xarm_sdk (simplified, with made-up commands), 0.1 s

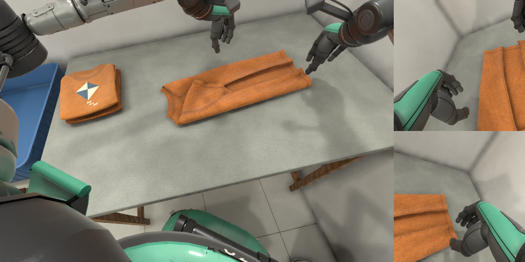R 649 -69 875, 1 13 -99, 100 -2 1, 35, tips 15 22 124, 21 72 125, 4 72 125, -12 73 122, -27 75 109. L 645 187 889, 7 -4 -100, -97 25 -8, 35, tips 15 -22 125, 21 -72 125, 4 -72 125, -13 -72 121, -28 -74 109. Base. Head 24 49. Camera 167 32 1217, 43 27 -86, 40 -91 -8
right.set_servo_cartesian([648.8, -69.3, 874.7, 179.4, -7.3, 88.9])
right.set_gripper_position(310)
right.move_thumb(15.1, 21.6, 124.1)
right.move_index(20.9, 71.7, 125.1)
right.move_middle(3.8, 71.5, 125.2)
right.move_ring(-12.5, 72.7, 121.5)
right.move_little(-27.1, 74.6, 109.3)
left.set_servo_cartesian([645.1, 187.4, 888.9, -175.6, -1.3, -104.4])
left.set_gripper_position(313)
left.move_thumb(15.3, -21.7, 124.6)
left.move_index(21.0, -71.8, 125.4)
left.move_middle(4.0, -72.1, 125.2)
left.move_ring(-12.5, -72.4, 121.3)
left.move_little(-27.6, -74.4, 109.2)
base.move(0.0, 0.0, 0.0)
head.move(24.2, 48.8)

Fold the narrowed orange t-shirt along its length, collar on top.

right.set_servo_cartesian([649.1, -68.7, 869.9, 179.3, -6.9, 89.5])
right.set_gripper_position(312)
right.move_thumb(15.2, 21.4, 124.1)
right.move_index(21.0, 71.0, 124.9)
right.move_middle(4.2, 71.9, 125.1)
right.move_ring(-12.4, 72.8, 121.5)
right.move_little(-27.1, 74.8, 109.3)
left.set_servo_cartesian([662.2, 164.6, 889.2, -176.0, -1.7, -111.9])
left.set_gripper_position(314)
left.move_thumb(15.2, -22.1, 124.9)
left.move_index(20.9, -71.8, 125.4)
left.move_middle(3.8, -71.5, 124.9)
left.move_ring(-12.5, -72.5, 121.3)
left.move_little(-27.6, -74.6, 109.2)
base.move(0.0, 0.2, 0.0)
head.move(24.1, 48.8)
